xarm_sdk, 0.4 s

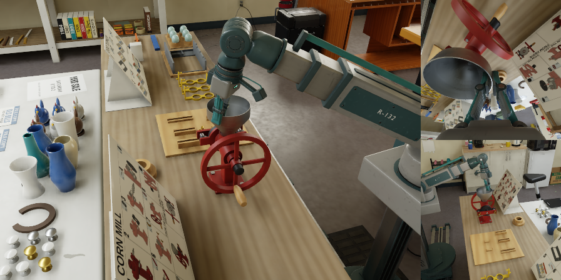R 531 -281 261, 12 -16 -98, 81 59 0, 5. Base. Camera 860 478 771, -30 -76 -58, -93 38 -1
arm.set_servo_cartesian([531.3, -280.9, 260.7, 179.8, 11.4, 126.3])
arm.set_gripper_position(41)
base.move(0.0, 0.0, 0.0)

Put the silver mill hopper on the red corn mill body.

arm.set_servo_cartesian([530.5, -281.5, 258.7, 179.9, 10.9, 126.3])
arm.set_gripper_position(396)
